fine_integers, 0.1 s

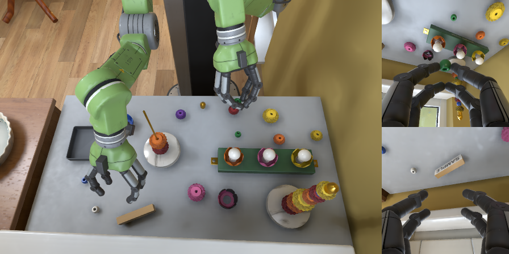R 556 -317 183, 47 -19 -86, 38 92 0, 56, tips 18 -36 147, 18 36 147, -18 36 146, -18 -36 146. L 408 8 239, 53 9 -85, -18 98 0, 15, tips 18 15 147, 18 -16 147, -18 -7 144, -18 7 144. Base. Camera 697 -135 753, -43 2 -90, 16 99 -5
55604,-31731,18255,5123,25614,-1372,5627,1838,-3597,14703,1842,3630,14674,-1842,3568,14630,-1842,-3565,14630,40750,759,23895,-2263,25690,668,1545,1818,1534,14698,1842,-1611,14660,-1843,-715,14390,-1842,657,14384,0,0,0

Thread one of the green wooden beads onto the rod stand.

52884,-36351,16319,5050,25199,-1535,5642,1838,-3678,14704,1842,3597,14670,-1842,3547,14635,-1842,-3545,14635,40946,-4396,26574,-324,25943,25,100,1821,727,14370,1842,-468,14268,-1842,-502,14311,-1842,435,14233,16,6,1
